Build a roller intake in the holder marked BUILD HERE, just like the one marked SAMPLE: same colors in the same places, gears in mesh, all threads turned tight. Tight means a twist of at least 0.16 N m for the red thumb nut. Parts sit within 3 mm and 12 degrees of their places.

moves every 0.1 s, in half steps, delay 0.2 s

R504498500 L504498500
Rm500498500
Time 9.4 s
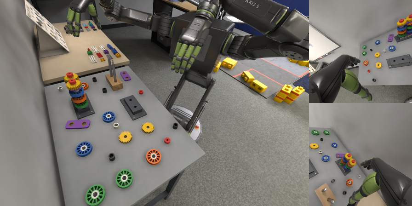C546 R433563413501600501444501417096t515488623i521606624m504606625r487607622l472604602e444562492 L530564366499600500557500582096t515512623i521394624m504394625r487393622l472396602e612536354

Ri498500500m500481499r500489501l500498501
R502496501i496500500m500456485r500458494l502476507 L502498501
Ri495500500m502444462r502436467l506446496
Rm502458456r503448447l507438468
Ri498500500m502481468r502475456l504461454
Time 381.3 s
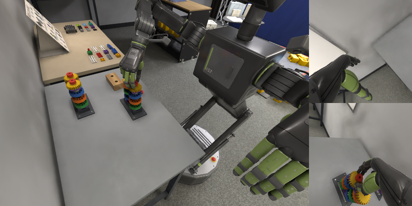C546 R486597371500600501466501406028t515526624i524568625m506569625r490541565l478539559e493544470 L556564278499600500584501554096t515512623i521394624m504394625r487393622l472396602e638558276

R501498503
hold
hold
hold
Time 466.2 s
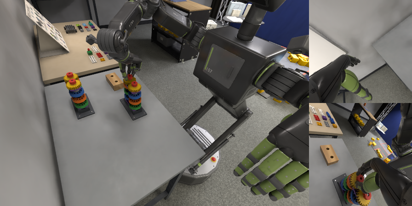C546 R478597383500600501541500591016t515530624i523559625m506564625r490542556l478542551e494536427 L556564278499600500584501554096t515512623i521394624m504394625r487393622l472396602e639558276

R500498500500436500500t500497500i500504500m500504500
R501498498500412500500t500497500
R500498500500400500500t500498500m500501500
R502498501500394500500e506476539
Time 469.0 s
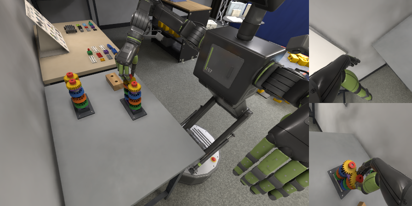C546 R479597382500600501445501416020t515527624i523562625m506564625r490541566l478539559e496548481 L555564278499600500584501554096t515512623i521394624m504394625r487393622l472396602e638558276

R498498499499600502500t501507499i500499499m500497499r500500499
R497498501499604502500t501512498i499497499m500495499r500500497l501501497
R497498501500608500500t501512497i499495498m500494498e498452396
R499498502500608500500m500493498r500500497e508452392
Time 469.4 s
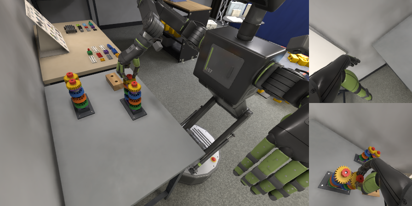C546 R479597382499600501404500473018t515529624i524560625m506564625r490541566l478539559e494540468 L556564278499600500584501554096t515512623i521394624m504394625r487393622l472396602e638558276

R499498502500608500500t501511497i499495499m500492498r500500497l501500498
R499498502500608500500l500500498e507484408
R500498504500608500500r500500497l500500498e511488417
R500498504498606499500
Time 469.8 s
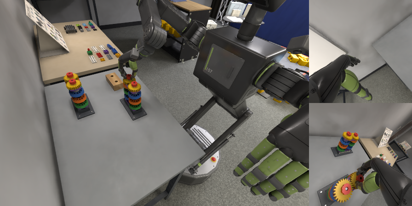C546 R478597382499600500414499551016t515530624i523559625m506564625r490541562l479540556e495531446 L556564278499600500584501554096t515512623i521394624m504394625r487393622l472396602e638558276

R500498504498606499500i500495498m499493497r500500497l500501498e502510443
R501500506498606499500
R501498506499606502500
R500498507500604500500t501512497i499496499r499501498l500501498
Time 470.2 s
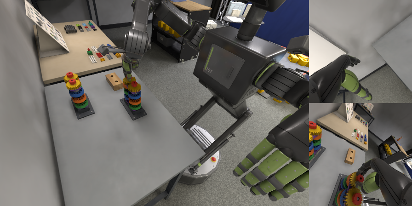C546 R478597382500600501479499598016t515530624i523559625m506563625r490541559l479540553e496531431 L556564278499600500584501554096t515512623i521394624m504394625r487393622l472396602e638558276

R500498504500574500500
R501498503500532500500
Rr500502499
hold
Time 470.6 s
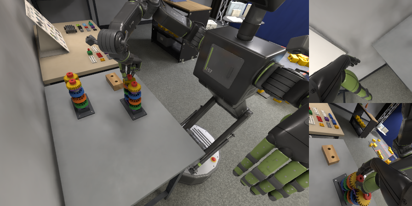C546 R478597383500600501541499591016t515530624i523559625m506563625r490541557l478541551e494535426 L555564278499600500584501554096t515512623i521394624m504394625r487393622l472396602e638558276

R501498503
Rt501510497
R501498503497496501500t500505499i500498499m500497499
R501498503497492501500t500499500i500501500m500501500
R501498503500468500500t500497500i500503500m500503500e507490497
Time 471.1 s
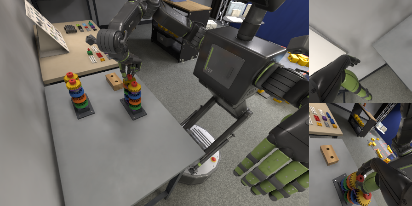C546 R478597383500600501541499591016t515530624i523559625m506563625r490543556l478542551e494536426 L556564278499600500584501554096t515512623i521394624m504394625r487393622l472396602e639558276

R502498501500436500500t500496500i500505500m500505500
R502498501500412500500t500496500
R500498500502400501500t500498500i500503500e509478524
R500498500502394501500i500504500r500498502l500499501
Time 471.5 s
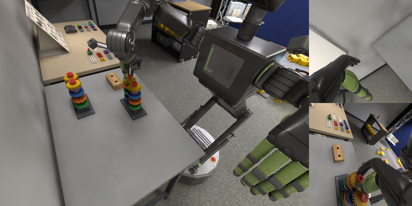C546 R478597382500600500508500600023t515527624i524563625m506567625r490543556l478542551e495534427 L556564278499600500584501554096t515512623i521394624m504394625r487393622l472396602e639558276

R503498499500392500500i500504500r500497504l500499503
R504498500500392500500r500498507l501497504e501488564
R503498502502394501500l501499505
R503498502500394500500r500500503
